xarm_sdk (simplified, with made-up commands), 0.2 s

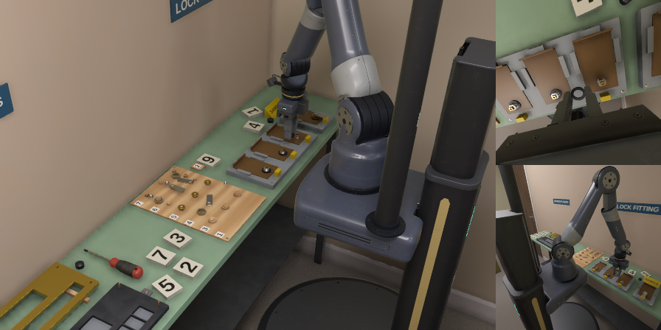R 330 -203 56, -1 1 -100, -3 -100 -1, 25. Base. Camera -260 1253 1008, 37 -74 -57, -89 -46 2
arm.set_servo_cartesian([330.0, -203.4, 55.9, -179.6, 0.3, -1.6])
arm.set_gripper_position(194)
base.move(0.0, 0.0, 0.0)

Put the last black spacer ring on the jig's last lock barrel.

arm.set_servo_cartesian([326.8, -237.3, 53.3, -179.6, 0.3, -1.6])
arm.set_gripper_position(0)
